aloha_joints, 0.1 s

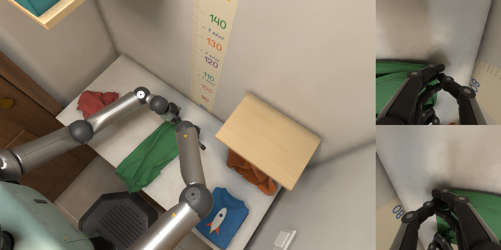R joints 87 13 -114 66 -53 -7 -30, 690 -82 38, 31 4 -95, -95 9 -31, 0, tips 0 -6 145, 23 -4 145, 0 11 148, -23 -2 144. L joints 48 2 -25 54 -60 -68 -103, 712 54 42, 31 -10 -95, 95 -6 31, 0, tips 0 7 146, 23 3 144, 0 -10 148, -23 3 144. Torso joints 746. Base. Camera 371 -287 1176, 28 21 -94, 62 -78 1
[0.842, 0.031, -0.441, 0.942, -1.056, -1.190, -1.798, 0.00, 0.000, 0.007, 0.146, 0.023, 0.003, 0.144, 0.000, -0.010, 0.148, -0.023, 0.003, 0.144, 1.510, 0.229, -1.987, 1.158, -0.932, -0.125, -0.522, 0.00, 0.000, -0.006, 0.145, 0.023, -0.004, 0.145, 0.000, 0.011, 0.148, -0.023, -0.002, 0.144, 0.746, 0.000, 0.000, 0.000]

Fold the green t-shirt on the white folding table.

[0.816, 0.028, -0.386, 1.009, -1.145, -1.236, -1.740, 0.00, 0.000, -0.004, 0.140, 0.023, 0.003, 0.144, 0.000, 0.000, 0.145, -0.023, 0.002, 0.144, 1.532, 0.258, -1.974, 1.233, -0.947, -0.150, -0.496, 0.00, 0.000, 0.004, 0.140, 0.023, -0.003, 0.145, 0.000, 0.001, 0.145, -0.023, -0.002, 0.145, 0.746, 0.000, 0.000, 0.000]
